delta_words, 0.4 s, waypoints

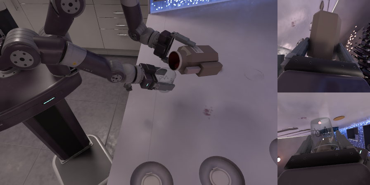R 79 548 524, 85 47 23, -25 -1 97, 77. L 153 467 567, 82 20 -53, 30 -95 11, 92. Camera 683, -5 76 64, 100 6 0

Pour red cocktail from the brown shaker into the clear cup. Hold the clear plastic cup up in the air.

R left 1 up 1 close 4 L left 2 up 3 tipright 1 close 10
